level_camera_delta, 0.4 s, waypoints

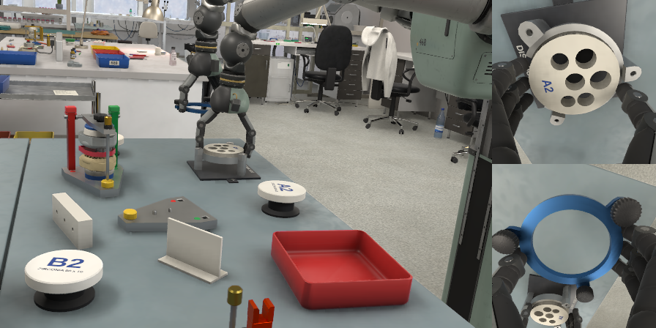R -100 266 1492, -1 100 0, 79 0 61, 102, tips 0 -63 145, 23 54 146, 0 57 147, -23 50 147. L -28 322 1278, -6 100 -1, -99 -6 -10, 97, tips 0 59 146, 23 -57 147, 0 -57 147, -23 -57 147. Base. Camera 1241, 2 27 96, 100 -8 0

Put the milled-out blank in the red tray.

R500500500500500500485t500534500i500481500m500482501r500481499 L501501500501500500495t500501499i500507500m500507500r500507500 B500500500
